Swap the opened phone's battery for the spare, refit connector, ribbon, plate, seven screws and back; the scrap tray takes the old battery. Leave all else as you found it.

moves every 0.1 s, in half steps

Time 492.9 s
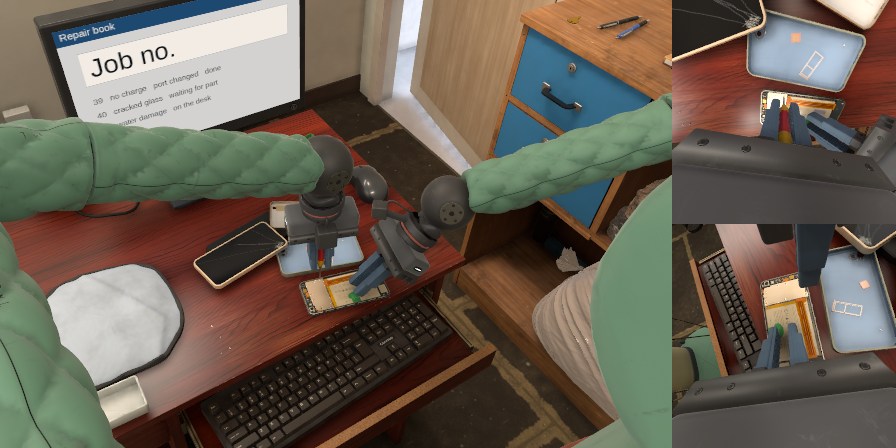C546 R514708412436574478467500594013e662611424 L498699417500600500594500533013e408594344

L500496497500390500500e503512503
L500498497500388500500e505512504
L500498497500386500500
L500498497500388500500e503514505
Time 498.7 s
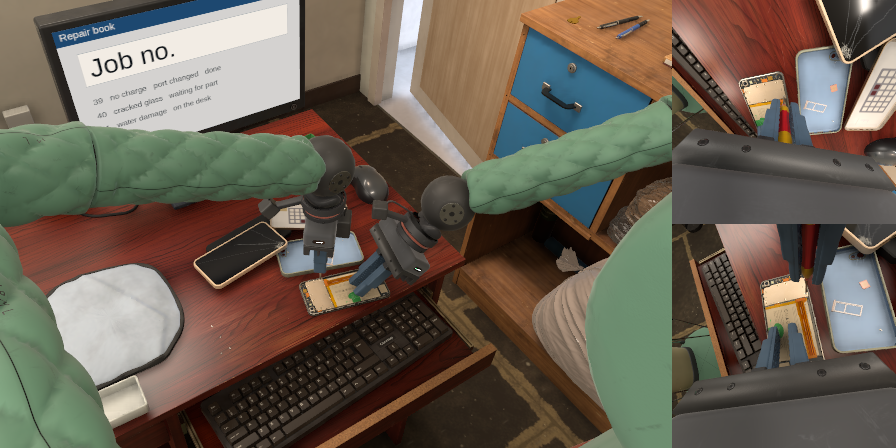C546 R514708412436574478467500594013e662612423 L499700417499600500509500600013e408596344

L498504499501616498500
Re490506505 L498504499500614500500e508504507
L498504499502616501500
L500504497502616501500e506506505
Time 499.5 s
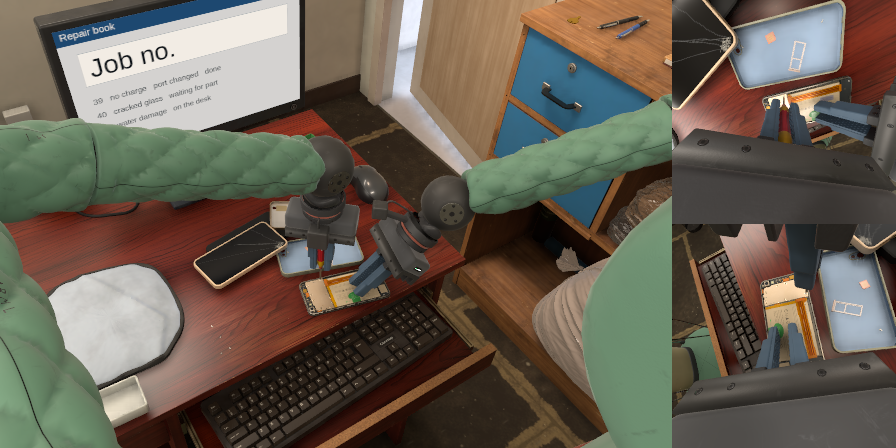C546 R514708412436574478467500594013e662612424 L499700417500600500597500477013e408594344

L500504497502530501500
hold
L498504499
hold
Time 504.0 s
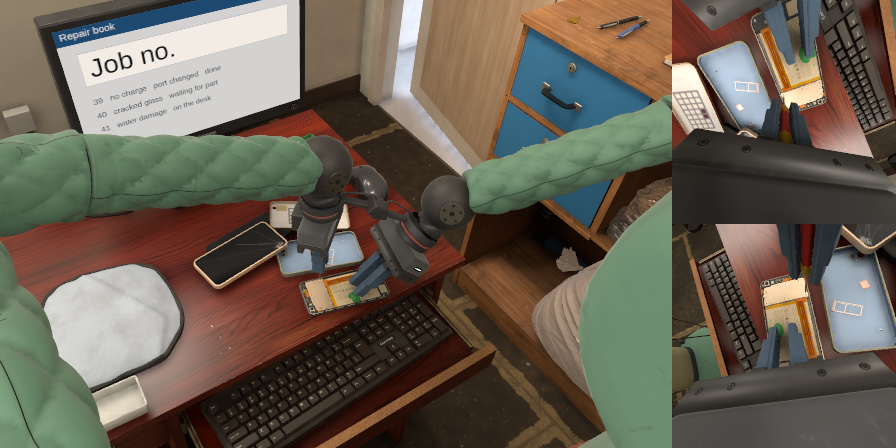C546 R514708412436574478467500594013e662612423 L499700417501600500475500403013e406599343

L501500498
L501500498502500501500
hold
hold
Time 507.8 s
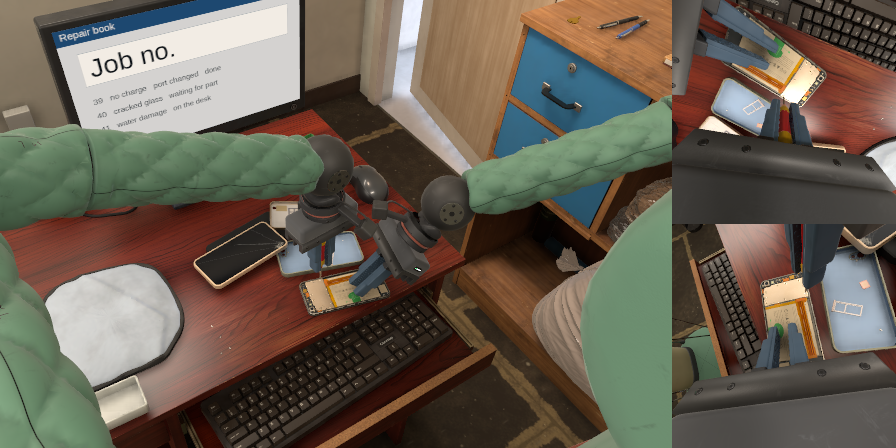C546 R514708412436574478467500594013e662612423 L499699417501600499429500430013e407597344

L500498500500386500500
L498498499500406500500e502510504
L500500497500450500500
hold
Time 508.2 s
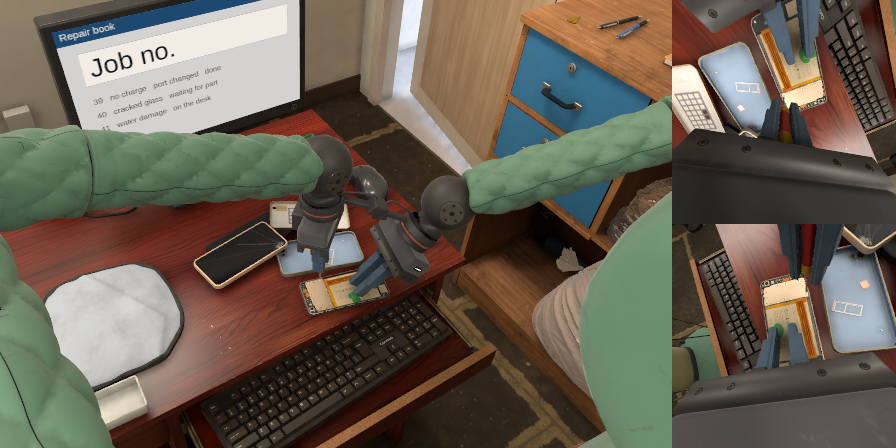C546 R514708412436574478467500594013e663613423 L499700417501600500474500403013e407597343

L500500497
L498500499502500501500
L500500497
L500500497
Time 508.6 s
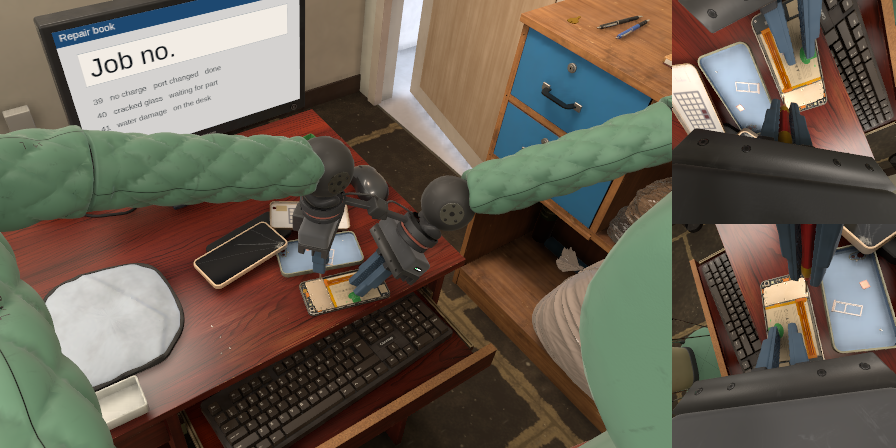C546 R514708412436574478467500594013e663613423 L499700417500600500475500403013e407597344

hold
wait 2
L500502497500546500500
L500504497500592500500e508510507
L500504497500614500500
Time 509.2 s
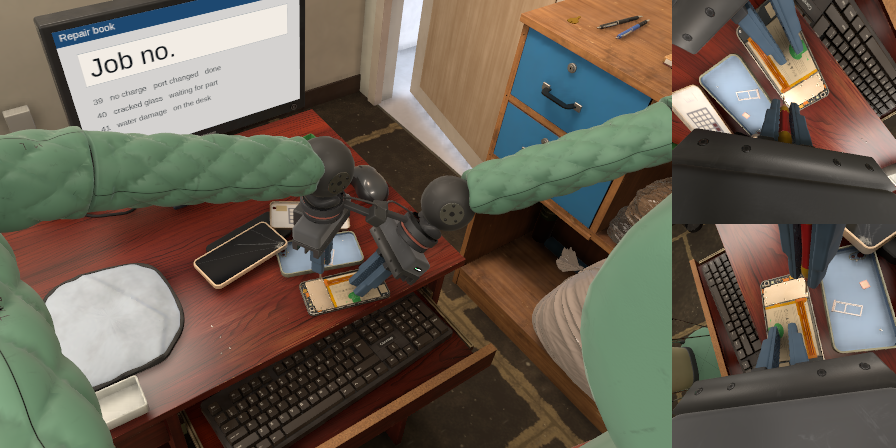C546 R514708412436574478467500594013e663613423 L499700417500600500446500416013e407597344

L500504497500612500500e509508508
L500504497500614500500
L500504497500614500500e508508509
L500504497500616500500
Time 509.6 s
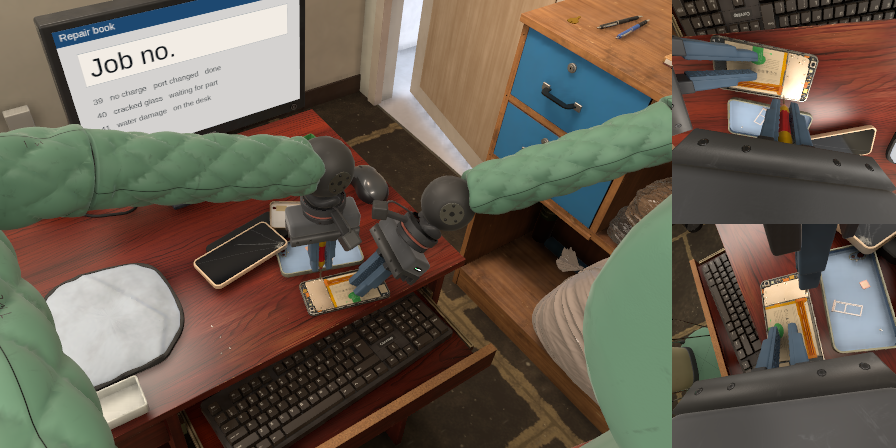C546 R514708412436574478467500594013e662612423 L499700417500600500404500472013e408596344

L500504497500612500500e508506507
L500504497500616500500
Re486506507 L500504497500616500500e509504508
L500504497500616500500
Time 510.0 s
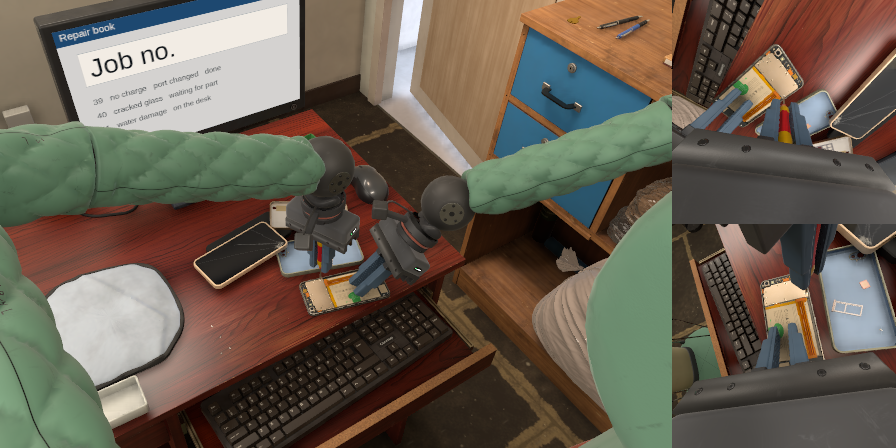C546 R514708412436574478467500594013e662612424 L499700417500600500421500561013e408595344

L500504497500612500500e508506507
L500504497500592500500
L500504497500552500500
hold
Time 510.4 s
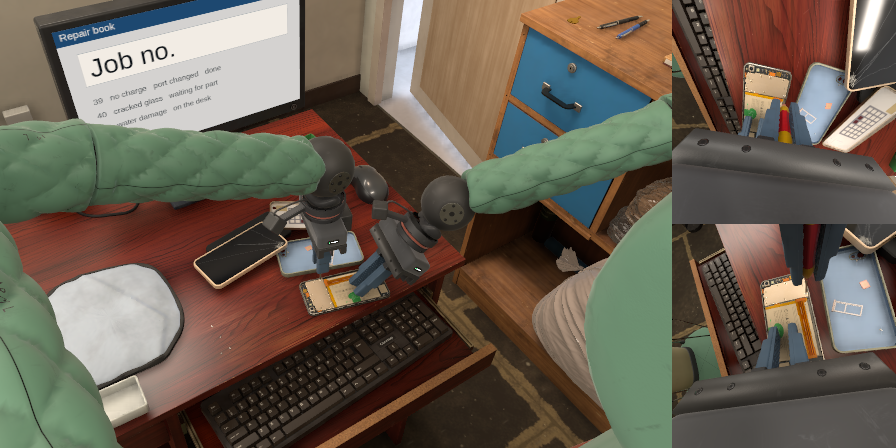C546 R514708412436574478467500594013e662612424 L499700417500600500469500595013e408594344

hold
L500498497
L500494497500492500500
L500494497500454500500e505506504
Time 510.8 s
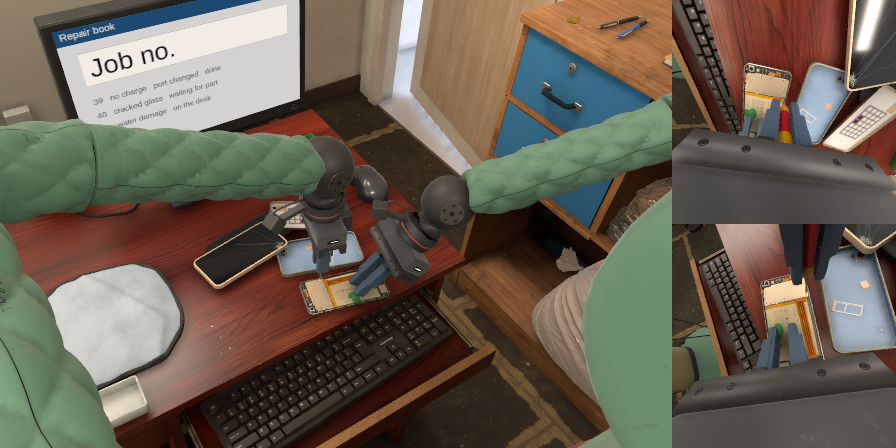C546 R514708412436574478467500594013e662612424 L499700417500600500465500594013e408595344

L500494497500414500500
L500496497500394500500e505508504
L500496497500386500500
L500496497500386500500e505510504
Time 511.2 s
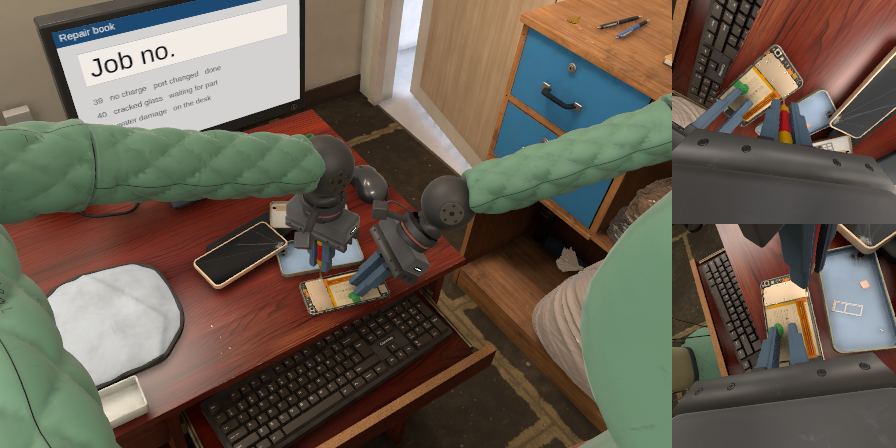C546 R514708412436574478467500594013e662612424 L499699417500600500410500544013e408595344

L500498497500386500500
L501498498500386500500e506510505
L500498497500388500500
L500496497501390498500e503510503
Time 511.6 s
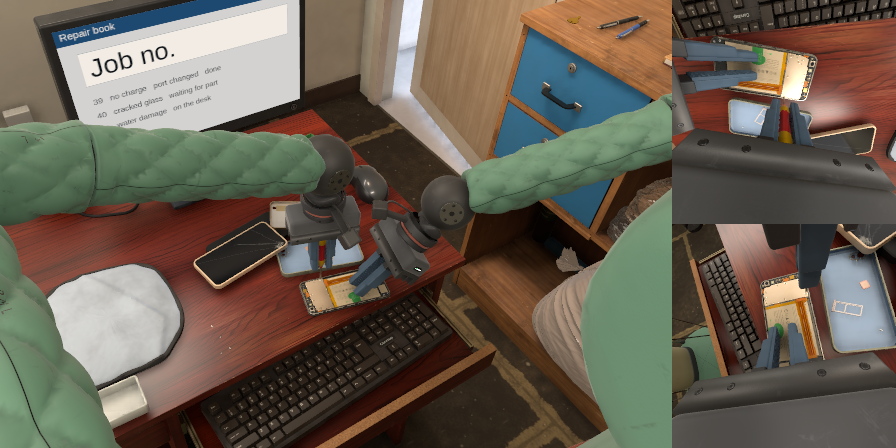C546 R514708412436574478467500594013e662612424 L499699417500600499407500463013e408595344

L500498497501386498500
L500496500500388500500e503512503
L500498497498386499500
L500498497500408500500e505510504
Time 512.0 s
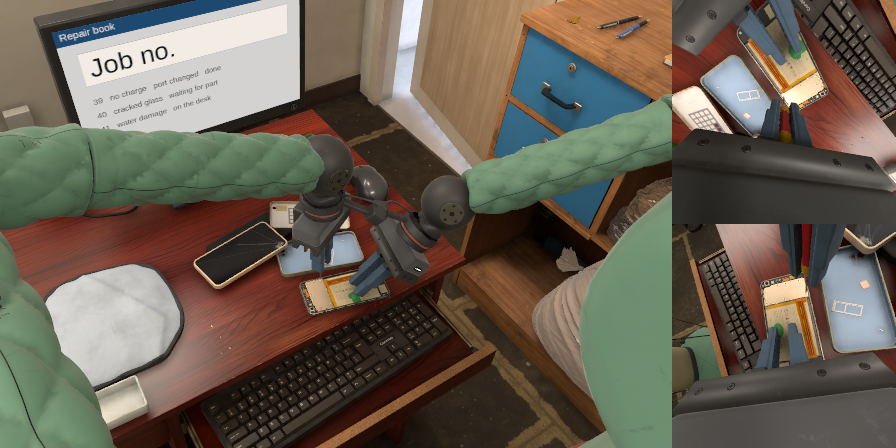C546 R514708412436574478467500594013e662612424 L499699417501600500453500412013e407596344

L500500497500448500500
L500500500
hold
L500500497502500501500
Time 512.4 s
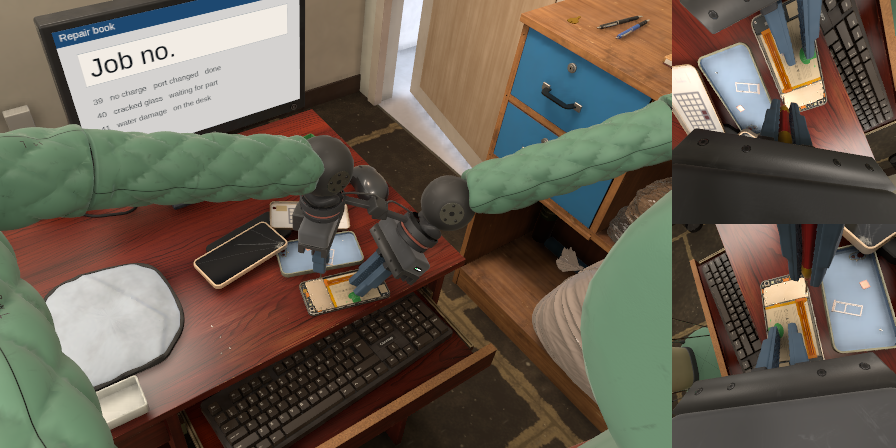C546 R514708412436574478467500594013e662612424 L499700417501600500475500403013e407597344

L500500497
hold
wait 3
L498498499
L498496499
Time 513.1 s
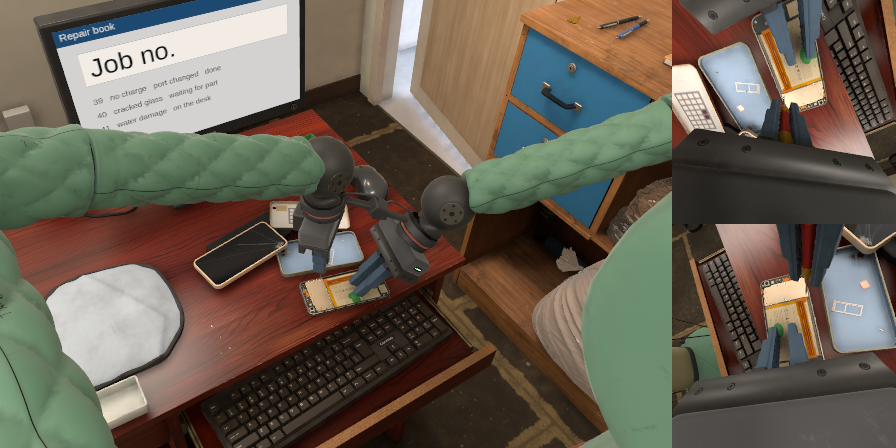C546 R514708412436574478467500594013e662612424 L499700417500600500475500403013e407596344

hold
hold
L500498497
L500500497
hold
L500500497
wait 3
L500502497500546500500
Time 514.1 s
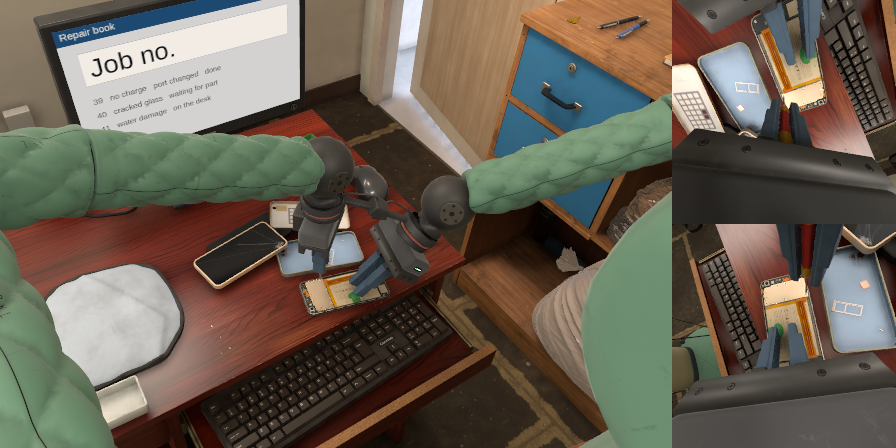C546 R514708412436574478467500594013e662612424 L499700417500600500472500404013e407597344

L500504497500592500500e508510509
L500506497500610500500e508506507
L500506497498612499500
L500506497500616500500e508510507
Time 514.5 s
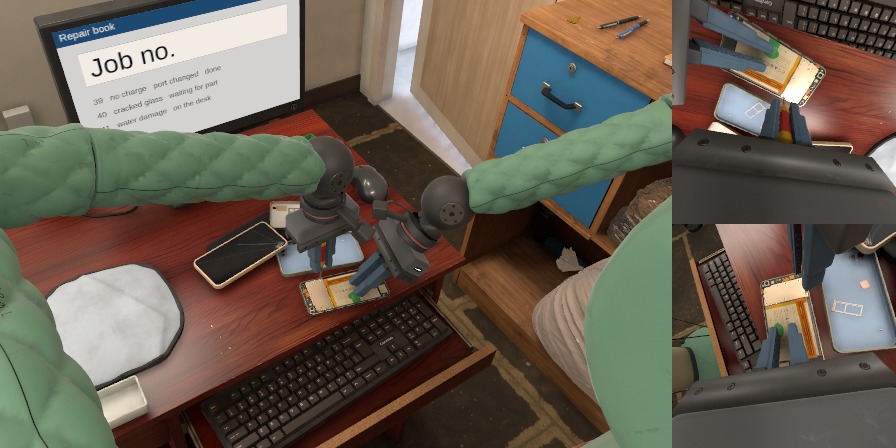C546 R514708412436574478467500594013e662612424 L499700417500600499411500454013e408596344

Re490516502 L500506497500614500500
L500506497500612500500e509504508
L498504499500614500500
L498504499500614500500e506510505
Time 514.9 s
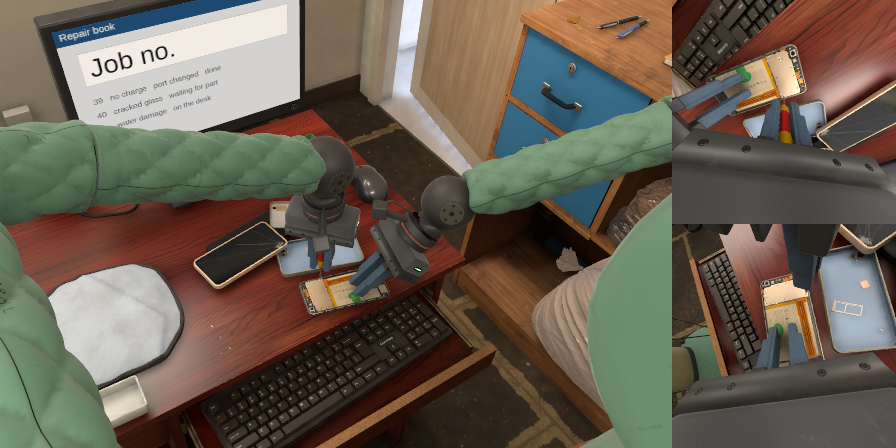C546 R514708412436574478467500594013e662612423 L499700417500600499406500533013e408595344

L500506497500614500500e506508505
L500506497500614500500
Re490508505 L500504497500616500500e508506507
L500504497500592500500
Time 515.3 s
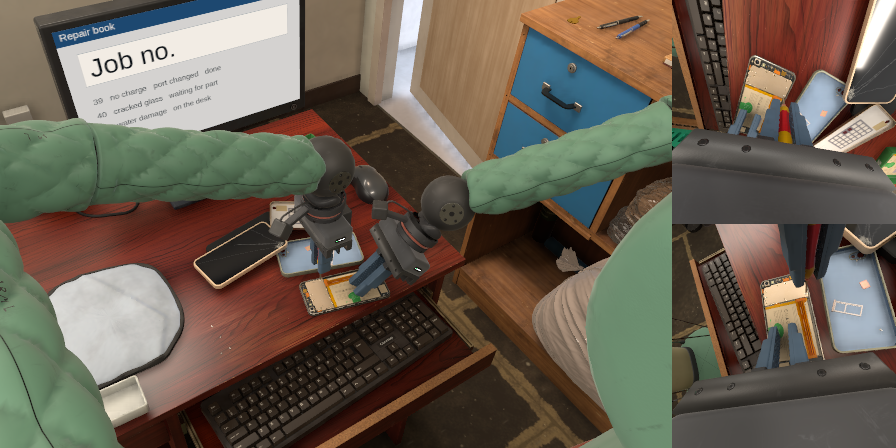C546 R514708412436574478467500594013e662612423 L499700417500600499451500587013e409594345

L500506497500552500500
hold
hold
L500494497
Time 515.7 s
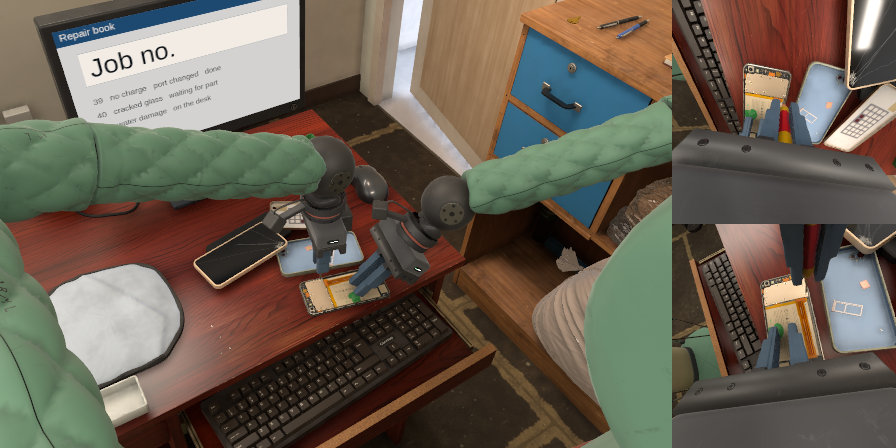C546 R514708412436574478467500594013e662612423 L499700417499600500471500596013e409594345

L498486496500504500500
L495482493500522500500
L491482487500544500500e492492493
L473486467502568501500e479486482
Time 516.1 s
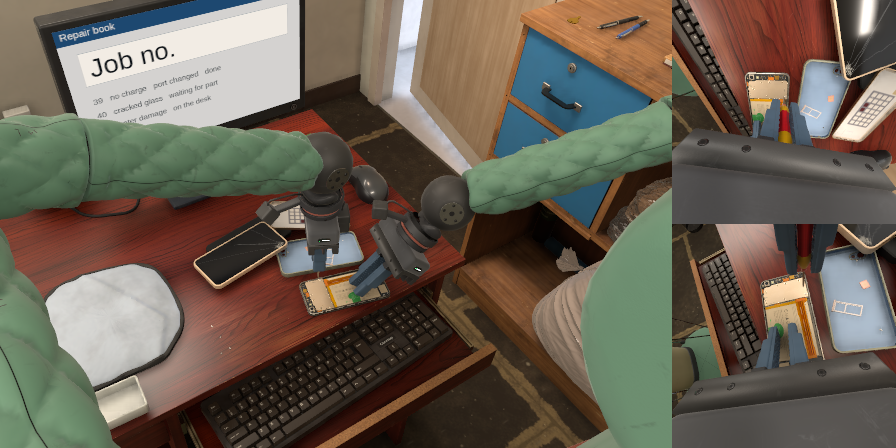C546 R514708412436574478467500594013e662612423 L497697415499600500493500600013e407592343

L455490445503582503500e462484465
L445494429511582515500e459472459
L446498422523570528500e468458464
L447502415536558544500
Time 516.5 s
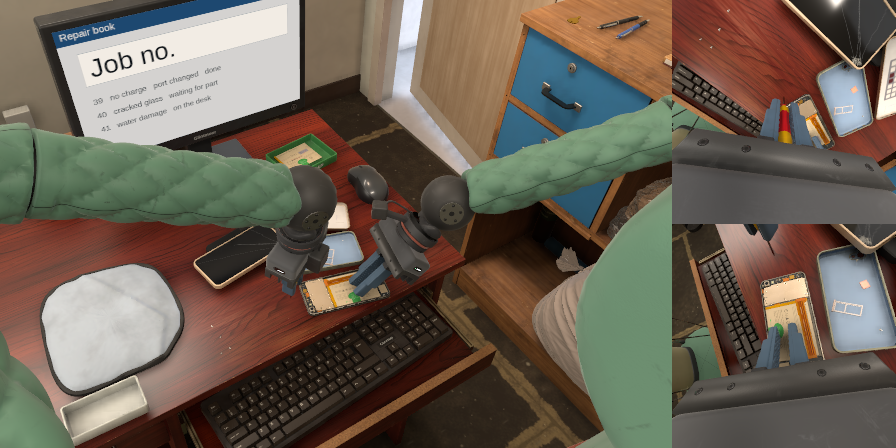C546 R514708412436574478467500594013e663612423 L486697401487598515548493587013e399585335

L451510410544546554500
L455516414548536560500
L456522417552530566500
L456528420553524570500
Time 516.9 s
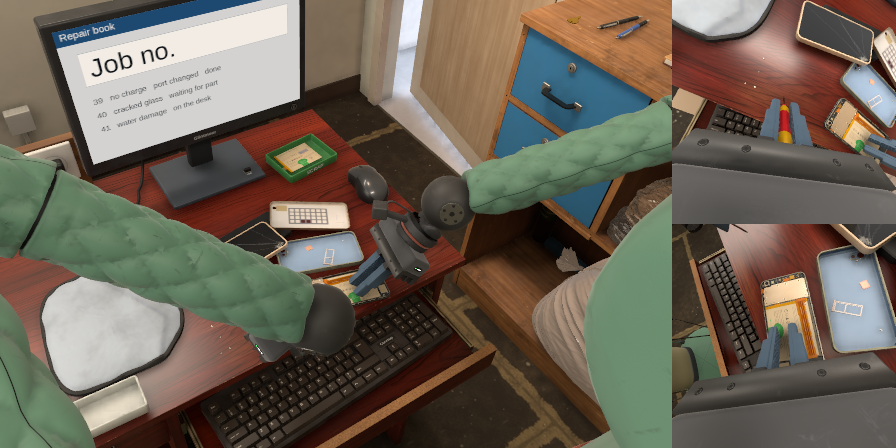C546 R514708412436574478467500594013e662612423 L476701383457573553573493568013e402579337

L456534422558518571500
L470528443546510553500
L483520467528504532500
L492512485513500516500e520538517
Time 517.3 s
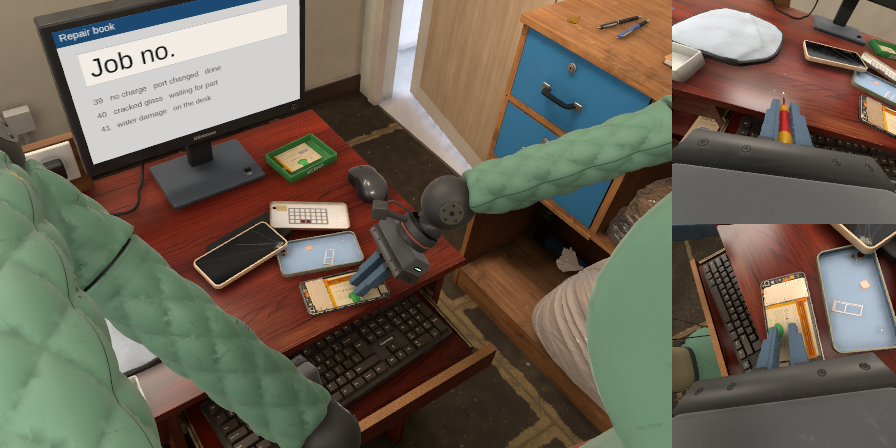C546 R514708412436574478467500594013e662612423 L471706373444541572579500562013e416593350

hold
hold
hold
hold
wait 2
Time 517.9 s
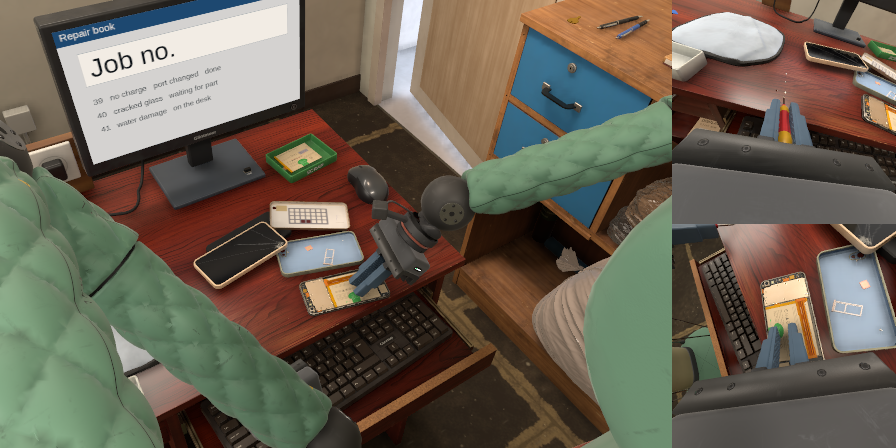C546 R514708412436574478467500594013e662613423 L471707373443538573579501562013e417596351

hold
L499504502501500498500
L498506506
L497504503
hold
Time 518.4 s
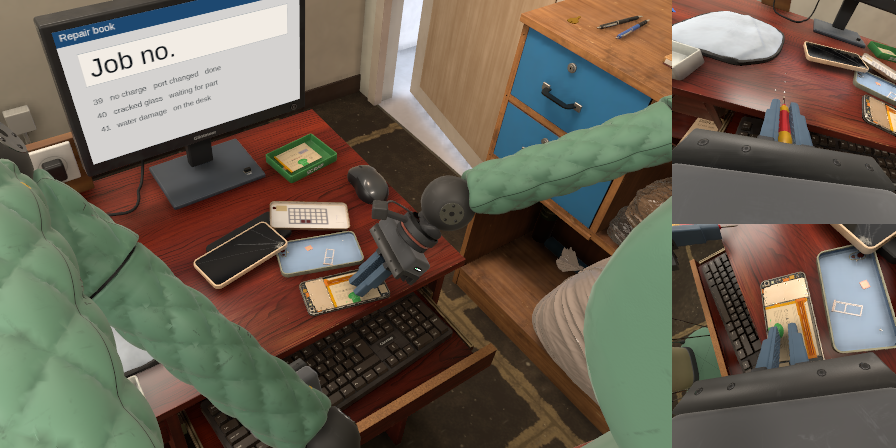C546 R514708412436574478467500594013e662612423 L470707374443537573579500562013e417597351

hold
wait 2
L497498503e485504490
L493496508e477506483
L493496505e481504486
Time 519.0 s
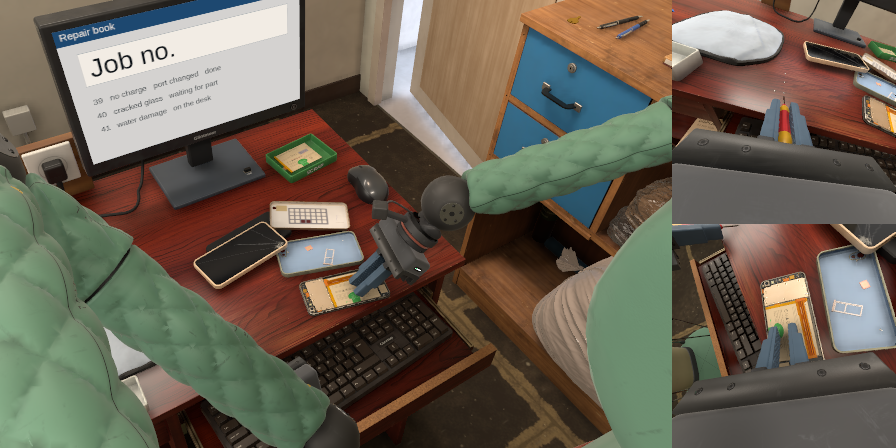C546 R514708412436574478467500594013e662613423 L470707375443538573578500562013e414598349

hold
hold
hold
hold
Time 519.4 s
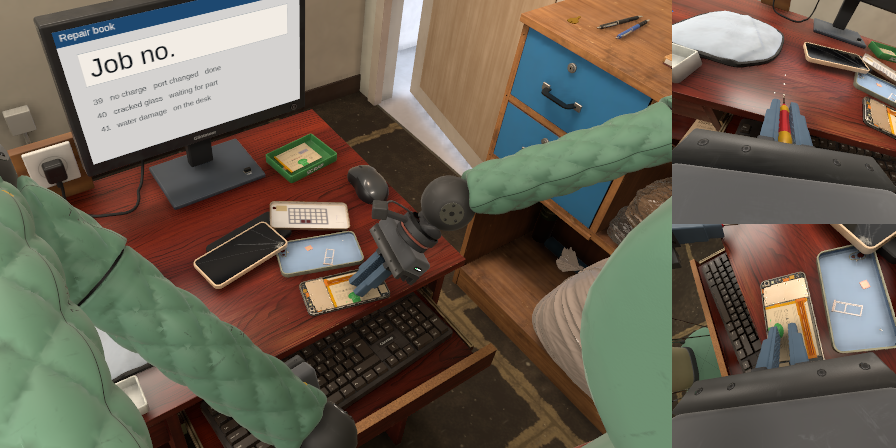C546 R514708412436574478467500594013e663613423 L470707375443538573579500562013e414598349

Le491510492
L498498499e481514486
Le476518482
L497498500e476516482
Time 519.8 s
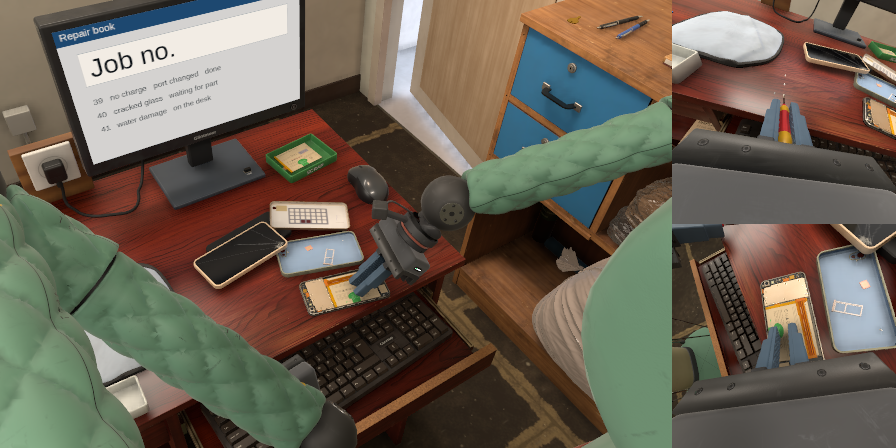C546 R514708412436574478467500594013e662613423 L469707375443538573579500562013e410600346

Le479520482
L498498499e480518483
L498498499e476520479
Le482520481
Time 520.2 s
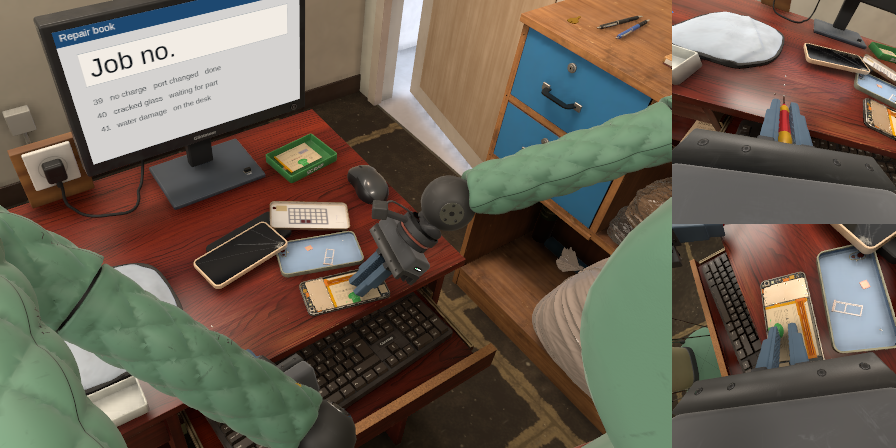C546 R514708412436574478467500594013e662613423 L469707375443538573578500562013e406604342

hold
hold
hold
hold
hold
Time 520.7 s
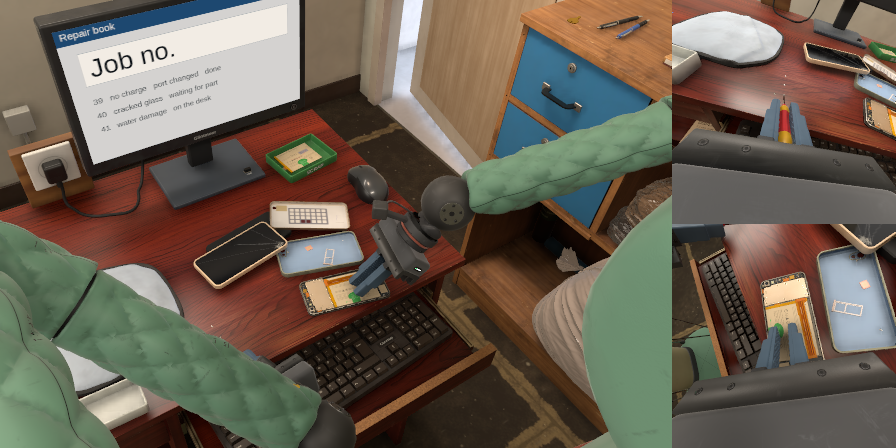C546 R514708412436574478467500594013e662613423 L469707375443538573579500562013e405606341

hold
hold
L498490499e491506489
L498484499e482508481
Le486508485
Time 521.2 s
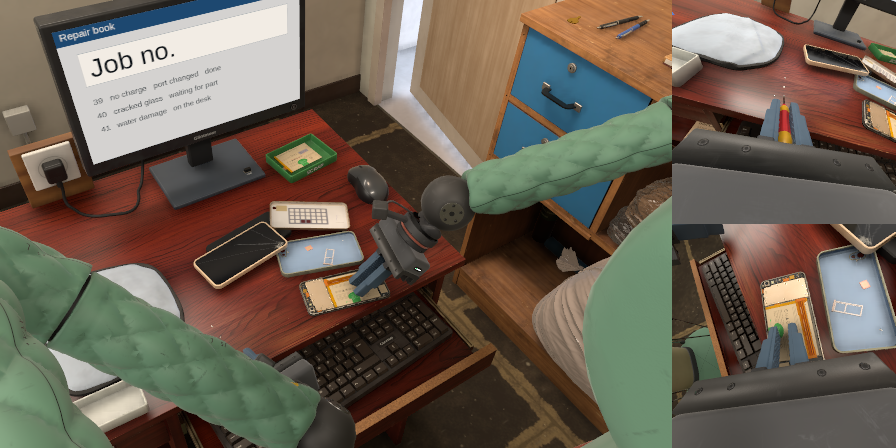C546 R514708412436574478467500594013e662613423 L469706375443538573578500562013e403606339

hold
hold
hold
hold
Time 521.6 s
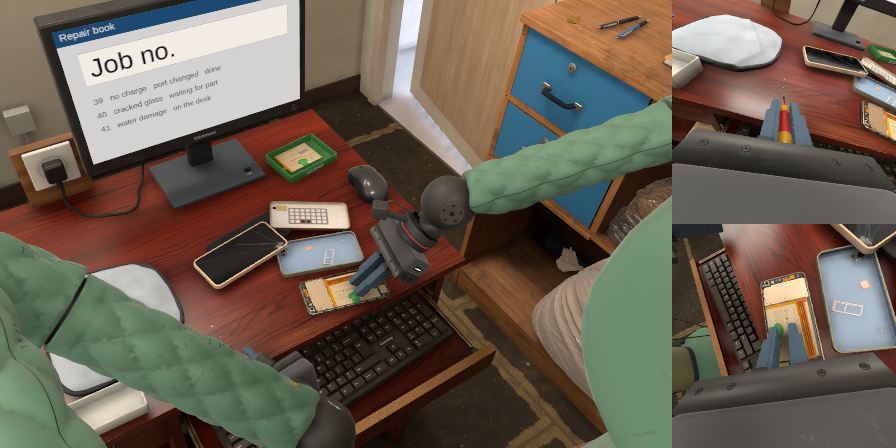C546 R514708412436574478467500594013e662613423 L469706375443538573579500562013e402607339

L500486503486496483500
L501474508472492462500
L501466517459486443500
Re488508505 L503470521453480433500e422446406
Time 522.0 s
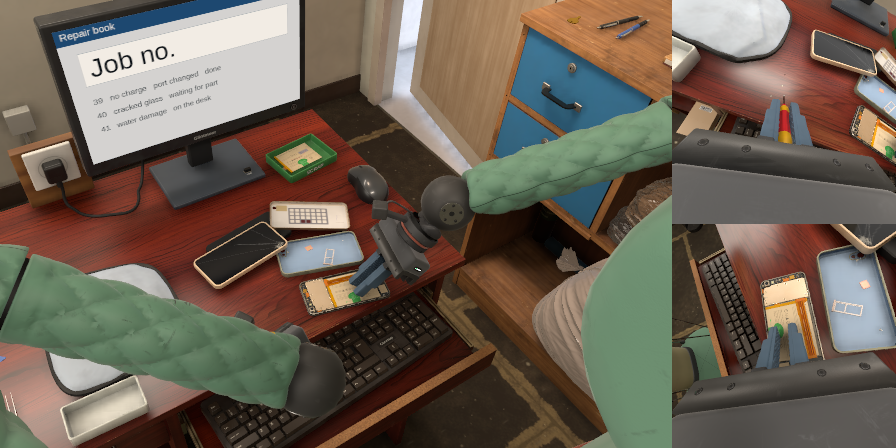C546 R514708412436574478467500594013e662613423 L469701378453568557572492569013e392600328

L508470528449472427500e422492398
L511474530451464428500e432564399
L510480535451452431500e459584431
L514484539456434438500e490566475
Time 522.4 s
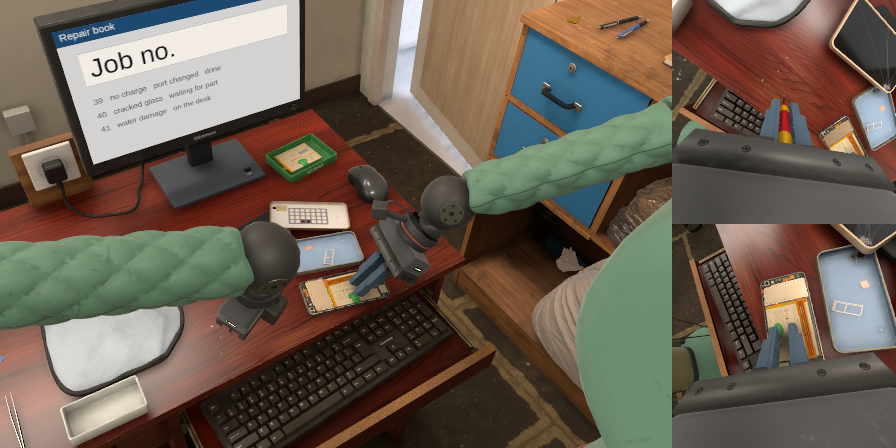C546 R514708412436574478467500594013e663613423 L471696385485597517542491590013e379606310

L526486541464418450500e511550509
L537490537481404470500e522544527
L542492531494396489500e528534538
L543494529498392499500e531534540
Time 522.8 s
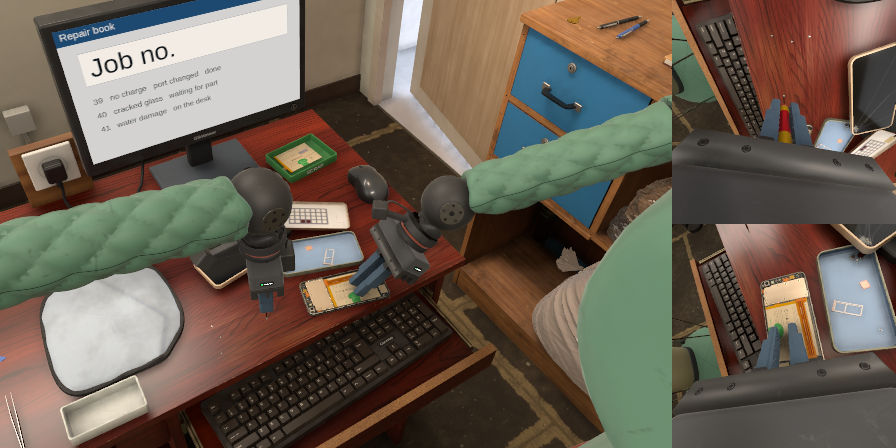C546 R514708412436574478467500594013e663612423 L478695392500600500480500598013e383614314

L543496529500394500500e534532543
L543496529502392501500e534534540
L543498529502394501500e537536540
L545498528501390498500e538536538
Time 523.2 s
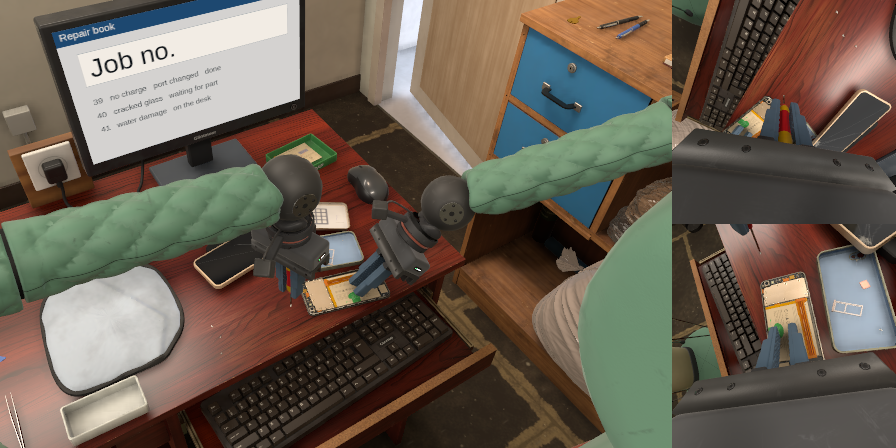C546 R514708412436574478467500594013e663613423 L488695400500600500412500547013e389620322

L542500528501392498500e538536535
L539502526500390500500e538540533
L539502526500386500500e539542531
L533504523500388500500e534542524
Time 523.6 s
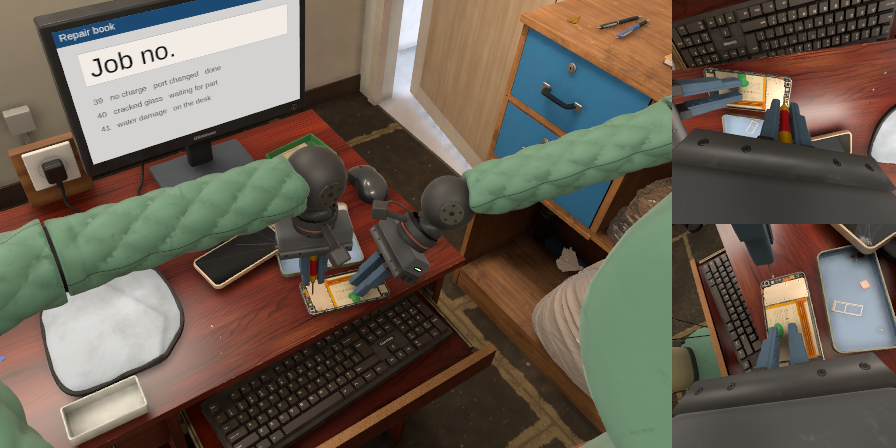C546 R514708412436574478467500594013e663613423 L497695406500600499405500469013e397628329

L528504519501390498500e531540519
L522508514503388500500
L516508509502390501500
L510508504500410500500
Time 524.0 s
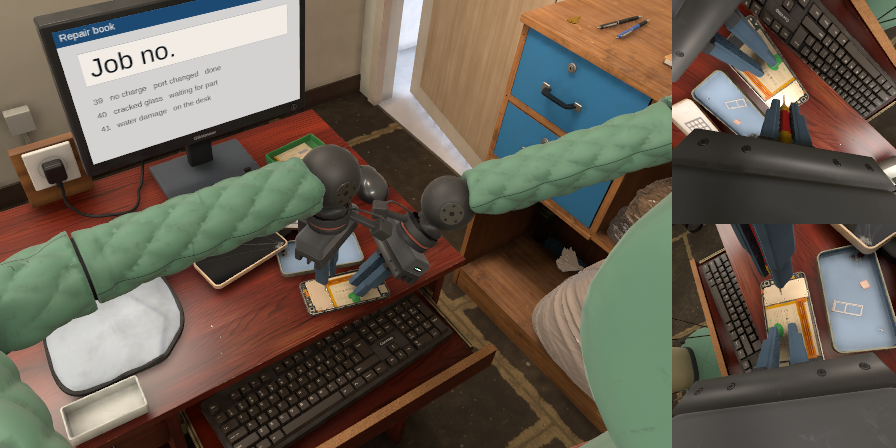C546 R514708412436574478467500594013e663613423 L501697409500600500448500414013e402636331

L503506503500440500500e513528500
L501504498500470500500
hold
L500496497500498500500
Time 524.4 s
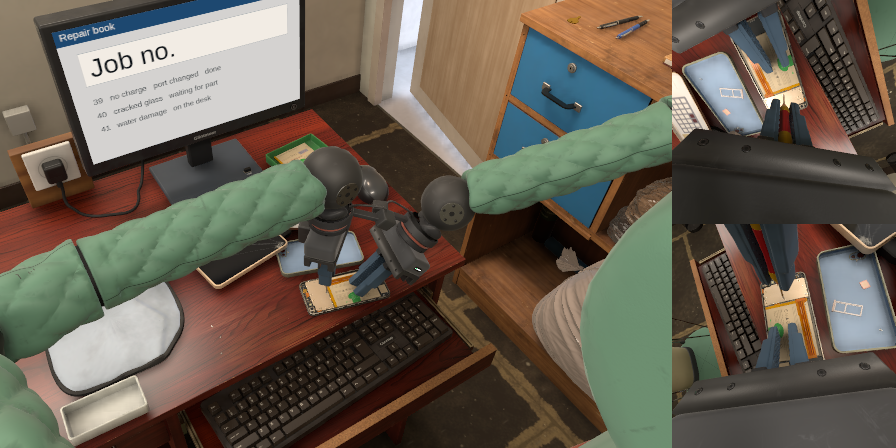C546 R514708412436574478467500594013e663613423 L501699409500600500474500403013e403640330

hold
hold
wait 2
Le501484508
Le497458516
